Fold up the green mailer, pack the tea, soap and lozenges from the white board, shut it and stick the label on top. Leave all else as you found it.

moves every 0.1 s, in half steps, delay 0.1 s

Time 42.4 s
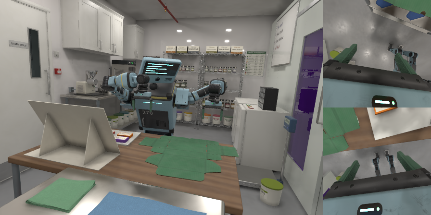C509 R468563585499600500402499521110e401519622 L591573590499600500402500521110e621514661

hold
R500496500 L500496500
R500484500e500506494 L500486500e506498500
R499470502e501502490 L500472500e511492499
R500460500e502490494 L500460500e509480499
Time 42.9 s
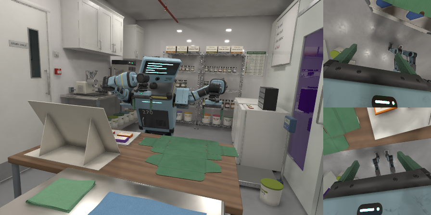C509 R468559586499600500402499521110e401520621 L591569590499600499402500521110e622513661

R500452500498500499500e507480498 L500450500500500500500e506476500
R500454500e506478500 L500454500e506476500
R500458500e506476500 L499460502e506476500
R500460500e506472502 L500462500500500500500e506474500
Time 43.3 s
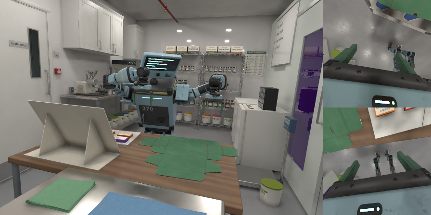C509 R468549586500600499402500521110e402515620 L591559591499600499402500521110e623508661

R500462500499500502500e506470502 L500462500e506472500
R500462500e505468504 L500462500e506470500
R501460503e505466504 L500460500e504470499
R499462502e504468506 L500462500500500500500e504472499
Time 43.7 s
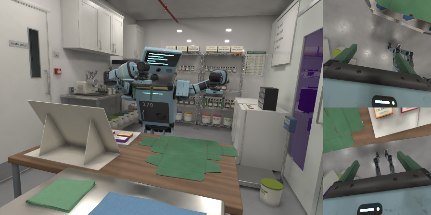C509 R468540586499600499402499521110e404508621 L591550591499600499402500521110e624501660

R500464500e504468506 L500462500e506472500
R500460500e506464508 L500460500e507470498
R500456500e506462508 L500458500e507466498
R500460500e505462510 L500462500e505466497
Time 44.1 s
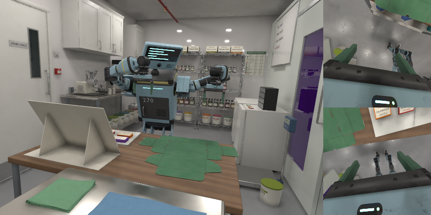C509 R468531586499600499402499521110e405500623 L591541591499600499402500521110e626495660

R501466498e507466511 L500466500e505470497
R501478498e505474510 L499476497e506472496
R501492498503500499500e504486508 Le504480493
R499504497e501500503 L501502498502500501500
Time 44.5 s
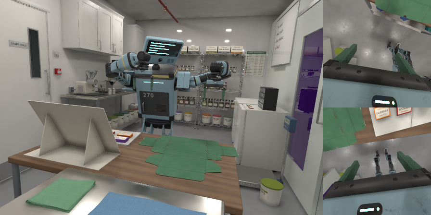C509 R468525586499600500402499521110e406494625 L591536590499600499402500521110e627489659

Re501510496 L500504500
hold
hold
hold
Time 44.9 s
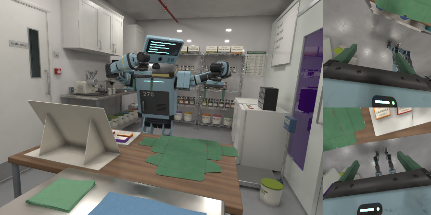C509 R468526585500600500402499521110e406495625 L591536590499600500402499521110e627489658

hold
B501503500
B503507500
B504511500
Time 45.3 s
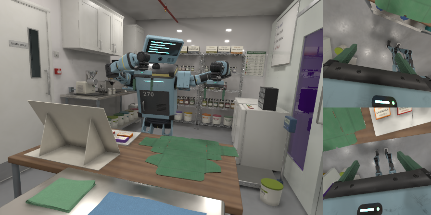C509 R469526585500600500402500521110e407495624 L591536590499600500402499521110e628489657

R503500497 B505514500
B506518500
B507521499
B508524499
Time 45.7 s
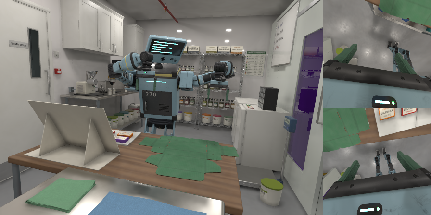C509 R476526581500600500402500521110e414495620 L598536585499600500402499521110e635489653

B510526500
B511529500
B511531500
B512533499
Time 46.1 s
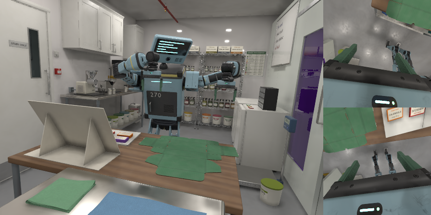C509 R487527573500600500402500521110e425495613 L610536578499600500402499521110e646489646

B512535499
B513537499
B513538500
B513538500
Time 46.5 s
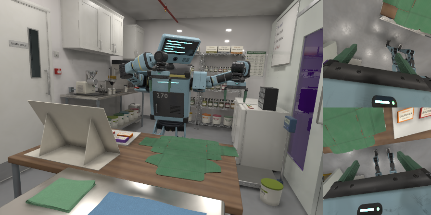C509 R501526565500600500402499521110e440495604 L624536569499600500402499521110e660489637

B514538500
B514538499
B513537499
B513537499
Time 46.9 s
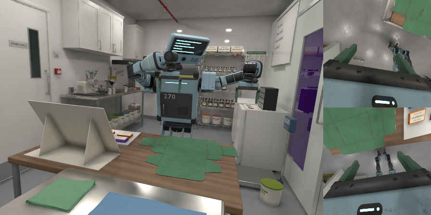C509 R516527555499600500402499522110e455495595 L639536559499600500402499521110e675489627

B513536500
B512534500
B511532500
B511530499
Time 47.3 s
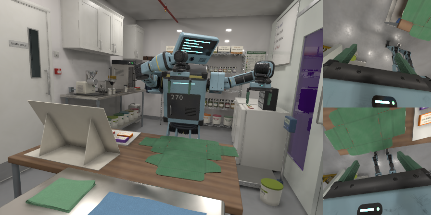C509 R530526547499600500402499522110e468495586 L653536551499600500402499521110e689489619

B510527499
B509525500
B508522500
B506518500
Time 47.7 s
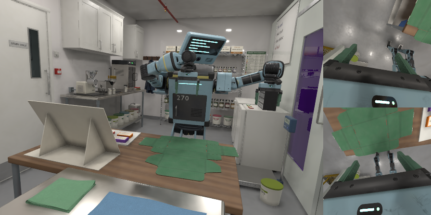C509 R540526540499600500402499522110e478495580 L662536544499600500402499522110e699489612

B505515500
B504511500
B503507499
B501504500
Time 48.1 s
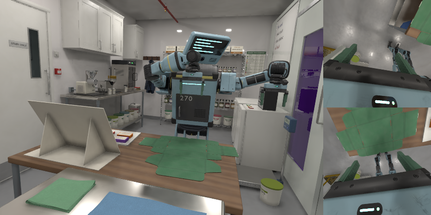C509 R544526538499600500402499522110e483495577 L667536541499600500402499522110e703489609

hold
hold
hold
hold
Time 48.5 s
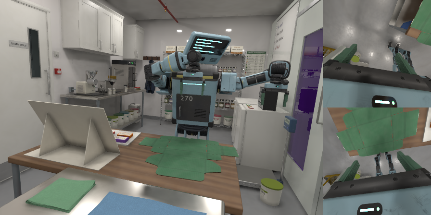C509 R544526538499600500402499522110e483495577 L667536542499600500402499522110e704489609

hold
hold
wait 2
R502500501
R506502502501502496500
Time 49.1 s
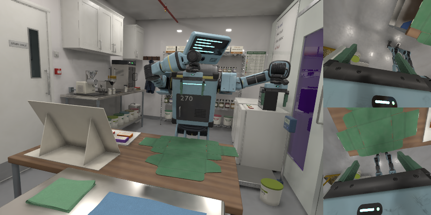C509 R544526538499600500402499522110e483495577 L667536542499600500402499522110e704489609

R511502504502504492500
R515504507504506489500e493500502
R522504511505510485500e491498503
R527502513508512482500e491498503
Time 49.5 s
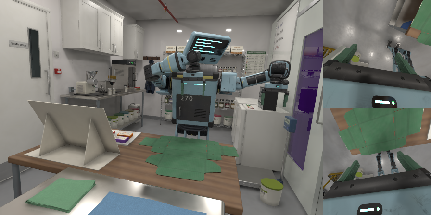C509 R547527539506600502403505525110e482495578 L667536542499600500402499522110e704489609

R531502514509514478500e489504501
R536500518512518475500e487506502
R541496522516522471500e484506503
R545490523519524468500e484504503
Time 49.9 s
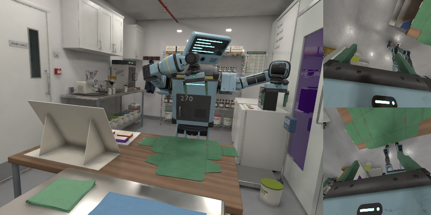C509 R555527543524597508410519538110e479496578 L667536542499600500402499522110e704489609

R548488526523526468500e482506505
R550480529528530465500e482506505
R552472527535534463500e479510506
R550466527541536463500e477510507
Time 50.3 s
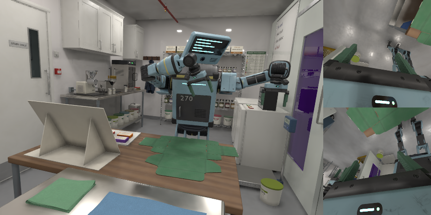C509 R566524548550585517427531561110e475498579 L667536542499600500402499522110e704489609

R549456524546540460500e477510505
R544446519553542460500e475514507
R539440510559542462500e474512508
R533434502565544462500e474510510
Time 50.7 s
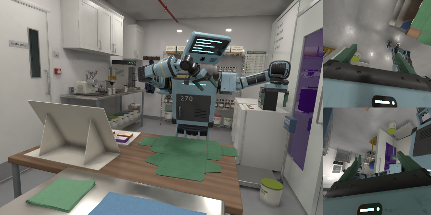C509 R576513553578558524458519589110e470500581 L667536542499600500402499522110e704489609

R526430492571546462500e471512512
R515428480577546462500e471512512
R505436466584544462500e470512514
R494440454588544463500e472512514
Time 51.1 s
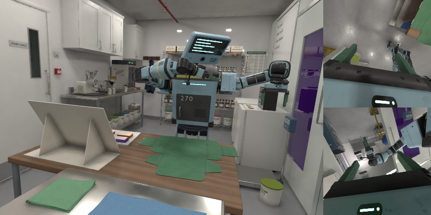C509 R581498550596522515491472596110e464501584 L667536542499600500402499522110e704489609

R484448440592544463500e472514514
R472464430596542464500
R462482423598542463500
R451498419600542463500
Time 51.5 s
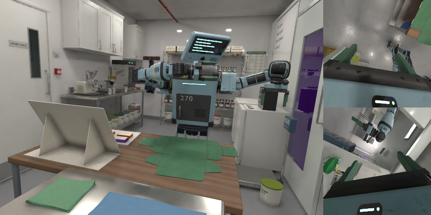C509 R577489536599493486502416555110e458504587 L667536542499600500402499522110e704489609

R442518418600542463500
R437538423600542465500
R430562431600542465500
R425578440598544464500
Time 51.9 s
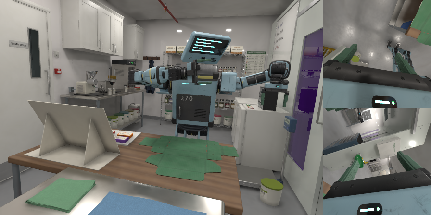C509 R564494519585493448481403483110e452506591 L667536542499600500402499522110e704489609

R424594454595546466500
R425604472592546469500
R423614490591546471500
R425618509586546475500e479506519
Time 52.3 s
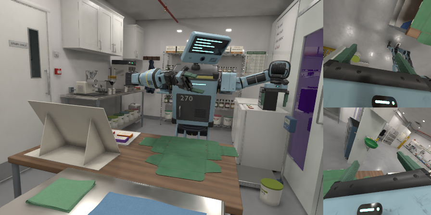C509 R547516511564520426445444438110e447510595 L667536542499600500402499522110e704489609

R427618525583548478500e479502519
R430612540579548484500e482504517
R436606555576546487500e484504516
R439600566570546491500e486504517
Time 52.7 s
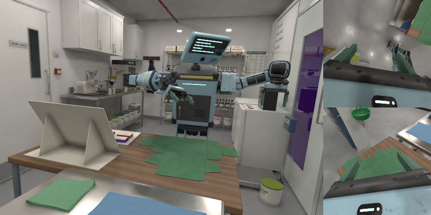C509 R531541518543558430417494444110e442511599 L667536542499600500402499522110e704489609

R444590574564544496500
R447578579559540498500
R453568581557536500500
R458554579552534502500
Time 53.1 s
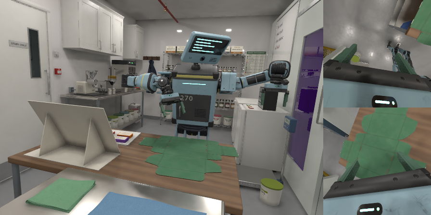C509 R519560535527584453404517477110e439513603 L667536542499600500402499522110e704489609

R463544576544530506500
R466534571540526507500
R470526566535522507500
R475520559529520507500
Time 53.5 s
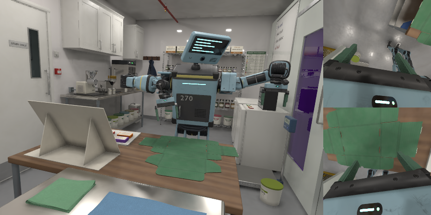C509 R511569551516597479402517505110e437513605 L667536542499600500402499522110e704489609

R480516550525516506500
R483512539522512505500
R488506530515510505500
R491504520510506503500
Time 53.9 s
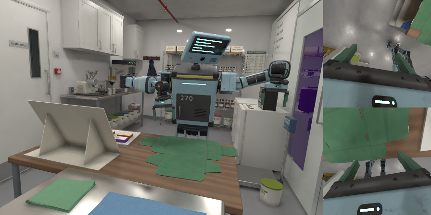C509 R506572562510599495402511519110e436514607 L667536542499600500402499522110e704489609

R497502510506502502500
hold
R500500500
hold
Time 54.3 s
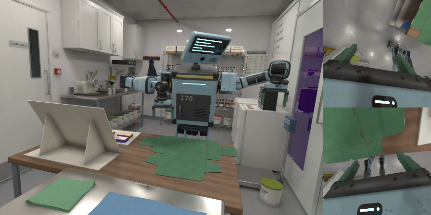C509 R505572564508600499403509522110e436514607 L667536542499600500402499522110e704489609

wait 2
L500502500
L500508500499498502500
L499514502501494504500
L497522501502492507500
